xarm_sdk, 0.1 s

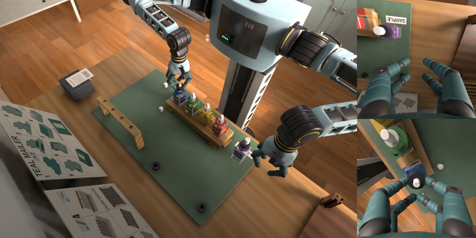R 316 -118 951, 0 0 -100, 89 -46 0, 26, tips 18 -20 131, 19 22 131, -19 7 126, -19 -7 126. L 410 363 1026, 0 0 -100, -9 100 0, 24, tips 18 20 131, 19 -20 131, -19 -20 131, -19 20 131. Base. Camera 793 360 1659, -40 -40 -83, -71 70 1
right.set_servo_cartesian([315.5, -117.8, 950.5, -179.9, 0.0, 62.7])
right.set_gripper_position(196)
right.move_thumb(18.3, -20.4, 130.5)
right.move_index(18.6, 21.5, 130.5)
right.move_middle(-18.6, 6.8, 126.3)
right.move_ring(-18.6, -6.9, 126.3)
left.set_servo_cartesian([409.7, 362.6, 1025.5, 179.8, -0.1, -175.0])
left.set_gripper_position(183)
left.move_thumb(18.5, 20.2, 130.9)
left.move_index(18.6, -20.0, 131.1)
left.move_middle(-18.6, -20.3, 131.1)
left.move_ring(-18.6, 19.9, 131.4)
base.move(0.0, 0.0, 0.0)

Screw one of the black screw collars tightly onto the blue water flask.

right.set_servo_cartesian([306.5, -108.6, 949.8, -179.9, 0.1, 24.2])
right.set_gripper_position(83)
right.move_thumb(18.3, -9.8, 127.4)
right.move_index(18.6, 3.5, 124.3)
right.move_middle(-18.6, 5.6, 125.5)
right.move_ring(-18.6, -5.7, 125.5)
left.set_servo_cartesian([409.6, 362.8, 1025.5, 179.8, -0.1, -175.0])
left.move_index(18.6, -19.6, 131.4)
left.move_middle(-18.6, -19.7, 131.1)
base.move(-0.1, 0.0, 0.0)
